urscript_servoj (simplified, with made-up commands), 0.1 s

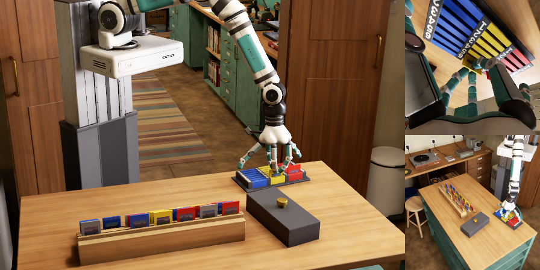R joints -19 63 86 -12 25 -20, 640 175 60, 13 -5 -99, 65 76 5, 152, tips 0 -119 127, 13 -4 146, 69 95 129, -10 13 147, -15 -5 146. Torso joints 860. Base. Camera 1633 -1193 858, -65 66 -38, 72 70 0
servoj([-0.3278, 1.0918, 1.5001, -0.2011, 0.4443, -0.3569])
rq_move(10)
set_thumb([0.000, -0.119, 0.127])
set_index([0.013, -0.004, 0.146])
set_middle([0.069, 0.095, 0.129])
set_ring([-0.010, 0.013, 0.147])
set_little([-0.015, -0.005, 0.146])
set_torso([0.860])
set_base([0.000, 0.000, 0.0000])

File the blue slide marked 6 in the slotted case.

servoj([-0.3272, 1.0789, 1.5106, -0.2002, 0.4464, -0.3586])
rq_move(11)
set_ring([-0.009, 0.013, 0.147])
set_little([-0.015, -0.004, 0.146])
